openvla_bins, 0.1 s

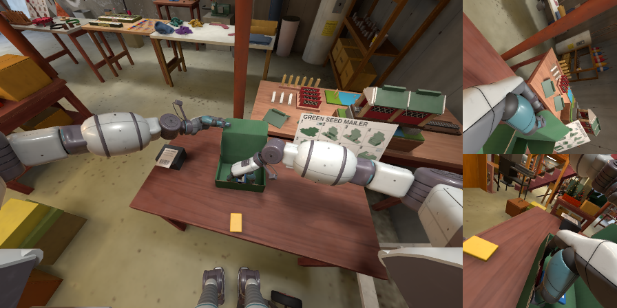R 43 142 755, -2 68 73, -99 -10 6, 53, tips 22 8 153, 22 109 155, 9 54 93. L -19 -139 715, 99 11 -4, -7 31 -95, 0, tips 22 -47 153, 29 -65 154, 6 -63 154. Base. Head 0 54. Camera 745, 0 -59 -81

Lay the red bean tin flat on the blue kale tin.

128 128 128 128 128 128 100 128 128 128 128 128 128 128 128 128 128 128 128 128 128 128 1 128 128 128 128 128 128 128 128 128 128 128 128 128 128
